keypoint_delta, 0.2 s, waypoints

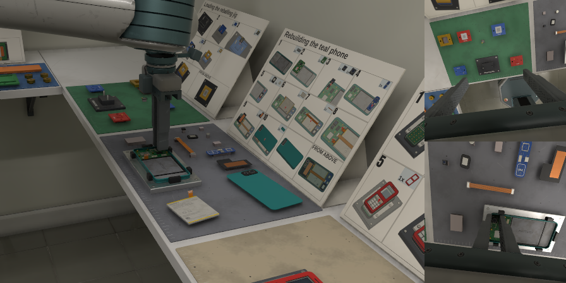R -97 458 1108, 0 100 0, 42 0 -91, 18. L -250 241 1429, 0 100 0, 39 0 -92, 128. Base. Camera 1314, 2 38 93, 100 -4 0

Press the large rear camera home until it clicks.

R500497499507499484492499516 L500500500500500501500500501 B500500500
